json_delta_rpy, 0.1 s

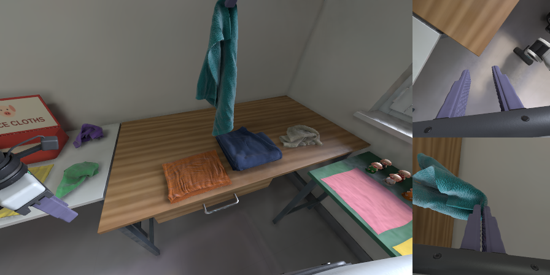R 595 -171 1399, 81 11 -58, 57 7 82, 4. L 371 327 972, 0 0 -100, -65 -76 0, 40. Base. Head -12 42. Camera 152 -17 1370, 73 -15 -67, -21 -98 0

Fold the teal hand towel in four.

{"right": {"grip": 0.01}, "left": {"position": {"x": -0.2, "y": -0.4, "z": 0.0}}, "base": {"forward": -0.5, "left": -0.3, "turn_left": 1.5}}
